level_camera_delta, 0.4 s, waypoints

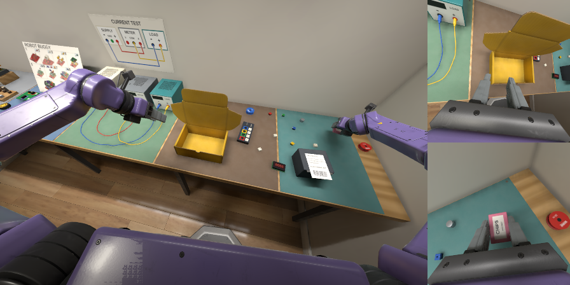R 641 537 492, 34 74 59, 87 0 -50, 41. L -207 371 390, 38 82 42, 90 -22 -38, 36. Base. Camera 1462, 0 80 59, 100 0 0

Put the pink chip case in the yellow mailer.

R338481451496492502494 L504499547511551518500 B500500500
